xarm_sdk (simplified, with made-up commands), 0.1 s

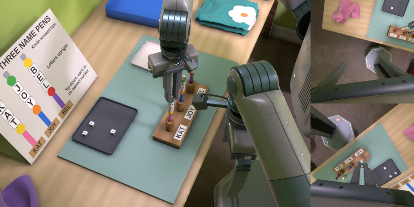R 492 -9 198, 0 0 -100, 92 39 0, 13. L 363 300 332, 0 0 -100, 0 -100 0, 128. Base. Camera 513 771 1098, 2 -64 -77, -100 -3 0
right.set_servo_cartesian([492.1, -9.4, 197.7, -180.0, -0.1, 112.8])
right.set_gripper_position(88)
left.set_servo_cartesian([363.3, 300.1, 331.9, 179.9, 0.1, 0.1])
left.set_gripper_position(850)
base.move(0.0, 0.0, 0.0)

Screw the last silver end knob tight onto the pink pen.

right.set_servo_cartesian([492.2, -9.8, 198.1, -179.9, -0.1, 107.3])
right.set_gripper_position(70)
left.set_servo_cartesian([363.5, 300.0, 331.8, 179.9, 0.2, 0.1])
base.move(0.0, 0.1, 0.0)
